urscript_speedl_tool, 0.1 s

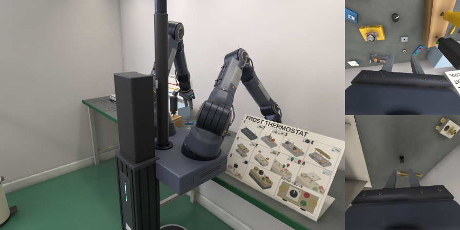R 568 538 1059, 36 91 -20, 48 0 88, 32. L 106 420 1445, 18 94 29, -54 -15 83, 45. Base. Camera 612, 0 31 95, 100 0 0

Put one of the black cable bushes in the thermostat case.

speedl(in_tool([0.000, 0.000, 0.000, 0.00, 0.00, 0.00]), a=5) # right
rq_move(181) # right
speedl(in_tool([0.083, 0.053, -0.067, 0.00, 0.00, 0.00]), a=5) # left
rq_move(151) # left
set_base([0.000, 0.000, 0.00])
